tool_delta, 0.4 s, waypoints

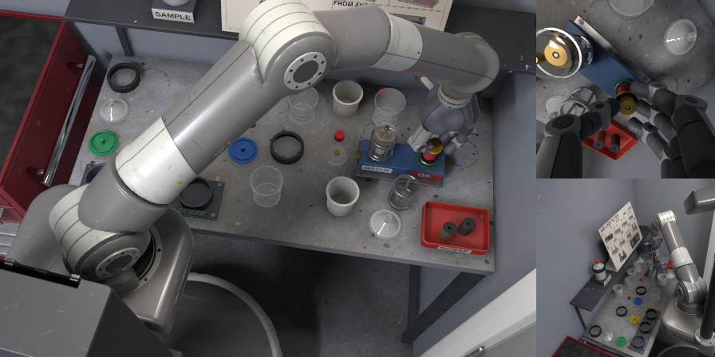R 344 1073 622, 5 100 3, 87 -6 49, 20, tips 0 -20 175, 30 15 176, 0 23 179, -30 15 176. Base. Camera 1199, -1 90 45, 100 1 0

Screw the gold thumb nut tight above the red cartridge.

R500501500500494600485t500507497i500501500m500490497r500501500 B500500500
